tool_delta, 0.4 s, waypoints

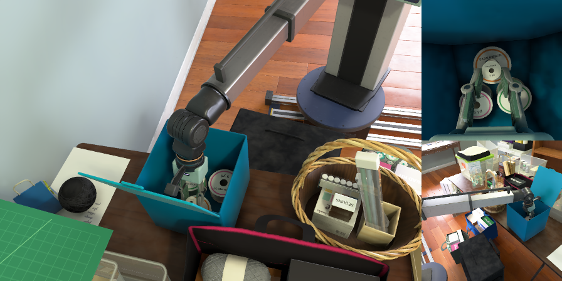R -151 852 413, -10 96 -27, -93 0 36, 31. Base. Camera 966, -10 82 57, 99 12 0

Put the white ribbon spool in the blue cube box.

R491500530500500500496 B500500500
